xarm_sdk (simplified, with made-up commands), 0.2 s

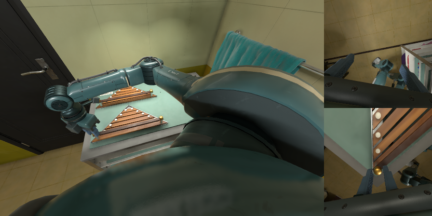R 463 -54 74, 0 0 -100, -91 -41 0, 25. L 302 435 237, 1 0 -100, 52 -85 0, 110. Base. Head -51 48. Camera 79 -61 503, 42 -52 -75, -78 -63 0
right.set_servo_cartesian([462.6, -54.0, 74.1, -180.0, -0.1, -65.8])
right.set_gripper_position(192)
left.set_servo_cartesian([302.0, 435.4, 237.5, 179.8, -0.6, 31.3])
left.set_gripper_position(850)
base.move(0.0, 0.0, 0.0)
head.move(-51.0, 48.3)

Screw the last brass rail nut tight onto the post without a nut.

right.set_servo_cartesian([462.6, -54.0, 74.1, -180.0, -0.1, -40.3])
base.move(0.2, 0.1, 0.0)
